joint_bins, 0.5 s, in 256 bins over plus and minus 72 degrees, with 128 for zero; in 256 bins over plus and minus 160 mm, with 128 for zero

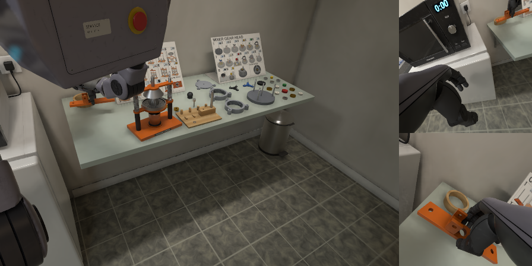R joints 16 -2 65 -28 -52 46, 566 -310 865, 1 0 -100, 83 -56 1, 30, tips 15 23 124, 22 67 125, 5 67 125, -12 41 59, -27 38 53. L joints -48 12 139 15 -60 5, 200 256 948, -14 -15 -98, -99 10 12, 59, tips 15 -9 124, 24 -84 125, 5 -84 126, -11 -40 66, -27 -37 60. Torso joints 690. Base. Camera -470 296 1479, 44 -68 -58, -81 -58 6

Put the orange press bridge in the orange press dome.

130 128 163 123 80 139 41 128 128 128 128 128 128 128 128 128 128 129 126 128 129 127 128 128 128 128 128 128 158 128 128 128 128 128 128 128 128 128 128 128 128 128 128 128 128 128 128 128
